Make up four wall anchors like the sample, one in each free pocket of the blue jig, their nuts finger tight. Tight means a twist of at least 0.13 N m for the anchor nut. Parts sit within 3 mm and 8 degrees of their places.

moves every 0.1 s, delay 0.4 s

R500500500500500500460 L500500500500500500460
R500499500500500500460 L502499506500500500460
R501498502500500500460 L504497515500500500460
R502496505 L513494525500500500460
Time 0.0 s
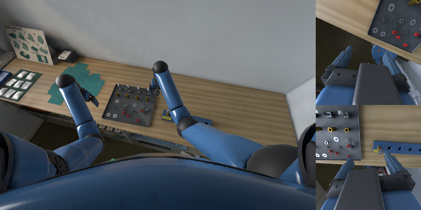C562 R505676366500600500600500501094e535635295 L394676346500600500600500501094e430643279

R503494507500499500460 L525491533500499500460
R504492510500499500460 L534489537500499500469
R505490513500499500467 L540488536500499500500
R505488515 L543487534
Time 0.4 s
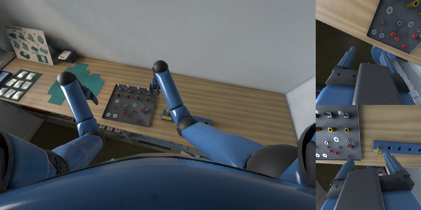C562 R505676368500600500600500501077e535635296 L397675352500600500600500501061e430641284

R506486516500499500500 L544487531500499500500
R507484518 L545487528
R507484519500499500500 L545488525501499499500
R506485518500498500500 L545488522501499499500
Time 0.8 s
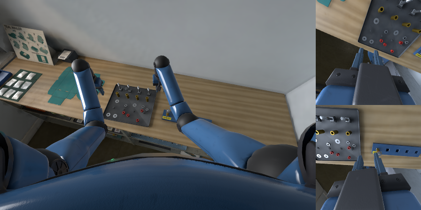C562 R507671373500600500600500503030e535632300 L414670368500600499600500503030e434636294

R506485518 L545488519500499500500
R507484519500499500500 L545487517500499500500
R507484519500499500500 L543487515
R506485517500499500500 L542487515501499499500
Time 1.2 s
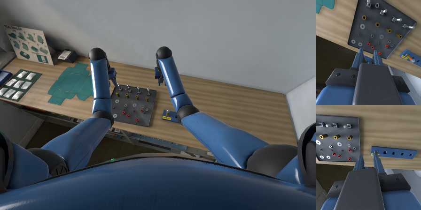C562 R510666380500600500600500504030e535627306 L431666378500600500600500505030e440632302

R505487515500499500500 L542488516
R504489512 L540488519500499500500
R503492510 L538488522500499500500
R503494508501499500500 L531490520
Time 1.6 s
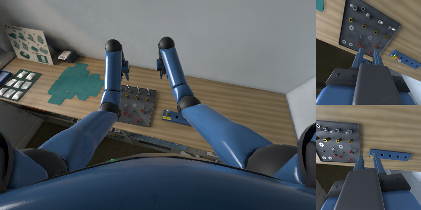C562 R513658389500600500600500506030e535618315 L453659386500600500600500506030e450625310

R502496505 L520494513
L510497506
L503498502
hold
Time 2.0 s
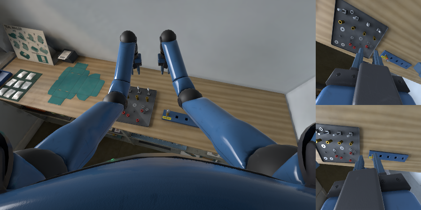C562 R514655394500600500600500508030e535613319 L469655395500600500600500507030e458615318

R500499499
hold
B501504499
B502514495
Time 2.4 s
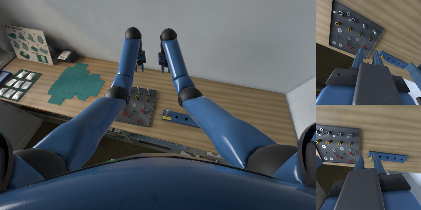C562 R514654395500600500600500508030e535613319 L472654397500600500600500507030e459612320

B504527490
B505539486
B507549483
B508555481
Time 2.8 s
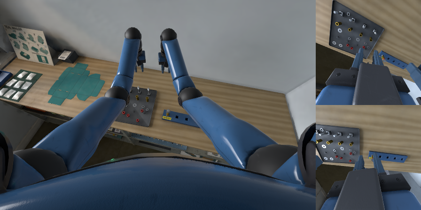C562 R514654395499600500600501508030e533613320 L471654397500600500600500507030e458612320

B509558480
B509558479
B509555480
B507548483
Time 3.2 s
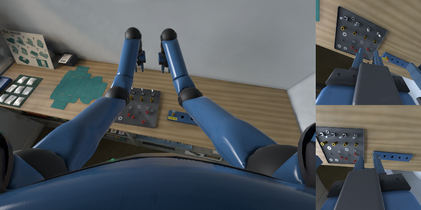C562 R515654395500600500600500508030e535613320 L472654397500600500600500507030e459612320

B505538486
B504526490
R503499499500500500500 B502514495
hold
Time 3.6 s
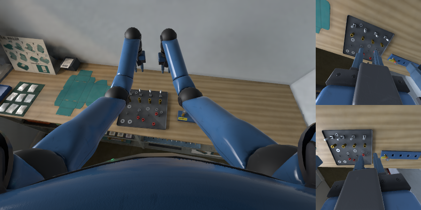C562 R515654394500600500600500508030e536613319 L472654397500600500600500507030e460612320

hold
hold
hold
hold
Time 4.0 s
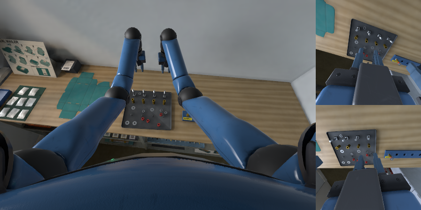C562 R515654395501600500600499508030e537613319 L473654397500600500600500507030e461612320

hold
hold
hold
hold
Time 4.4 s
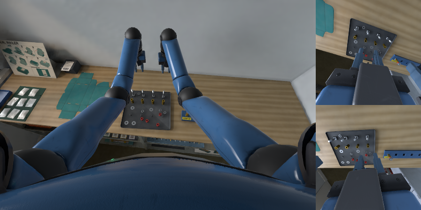C562 R514654395500600500600500508030e535613320 L472654397500600500600500507030e459612320

hold
R500501500 L500501500
R499505500e500506500 L499506500e500506500
R499511499e500513500 L499511500e500513500
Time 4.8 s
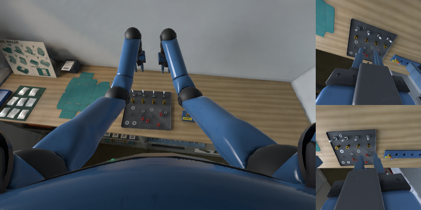C562 R515654395500600500600500508030e535613320 L472654397500600500600500507030e460612320

R499517499e500518500 L499517500e500518500
R500521500e500520500 L500521500e500520500
R501526500e500522499 L501525499e500522499
R501525500e500521499 L501524500e500522499
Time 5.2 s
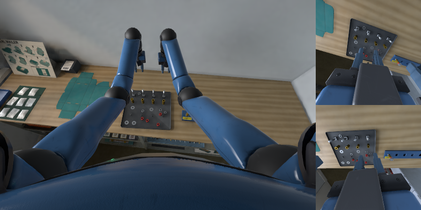C562 R514654395500600500600500508030e535613320 L472654397500600500600500507030e459612320

R500521500e500520500 L500521500e500521500
R500519500e500520500 L500519500e500520500
R500519499e500520500 L500520500e500520500
R500518500e500520500 L500519500e500520500
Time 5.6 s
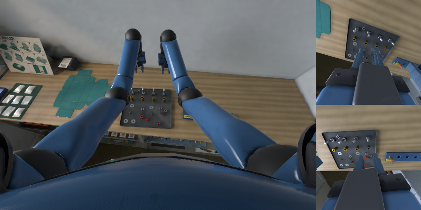C562 R514656395500600500600500508030e535612319 L472656397500600500600500507030e459612320

R500519500e500520500 L500518499e500521500
R500520500e500520500 L500519499e500521500
R500520499e500520500 L500520500e500520500
R500520499e500520500 L500520500e500520500
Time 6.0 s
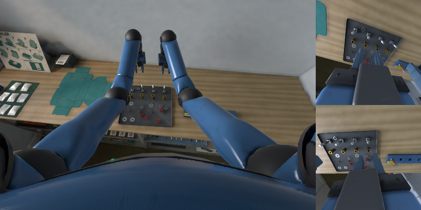C562 R515656395500600500600500508030e535613319 L472656397500600500600500507030e459613320

R500519500e500520500 L500519500e500520500
R500519500e500520500 L500519500e500520500
R500520500e500520500 L500520500e500520500
R500520499e500520500 L500520499e500520500
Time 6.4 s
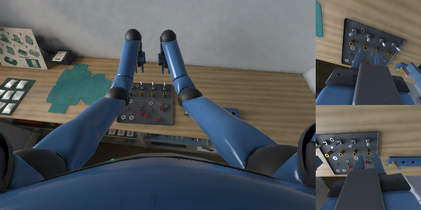C562 R514656395500600500600500508030e535613319 L472656397500600500600500507030e459613320

R500518500e500520500 L500518499e500520500
R500516500e500520501 L500516500e500520501
R500512500e500517501 L500512500e500517501
R500506499e500509500 L500506500e500509501
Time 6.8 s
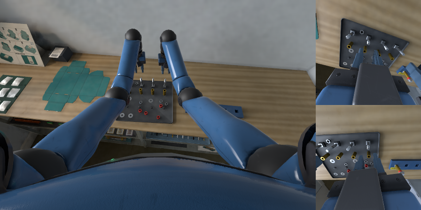C562 R514656395500600500600500508030e535612319 L472656397500600500600500507030e459612320

hold
hold
hold
hold
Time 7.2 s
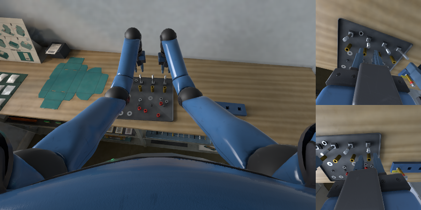C562 R514654395500600500600500508030e535613319 L472654397500600500600500507030e459612320

hold
R500505500 L500505499
R500509500 L500509499
R501510499 L500510499
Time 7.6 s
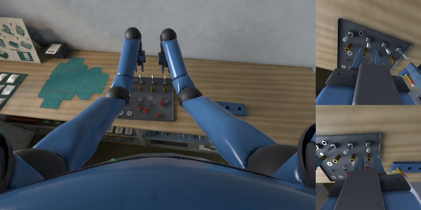C562 R514654395500600500600500508030e535613320 L472654397500600500600500507030e459612320

R501509500 L501509500
R500506500
L500501500
hold
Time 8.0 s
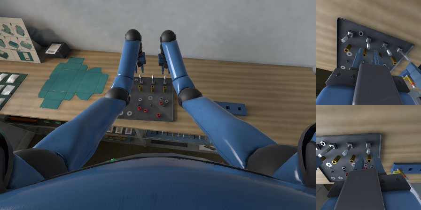C562 R515657395500600500600500508030e535613319 L472657397500600500600500507030e459613319

L500500499
L500500499
hold
hold
R500504500 L500504500
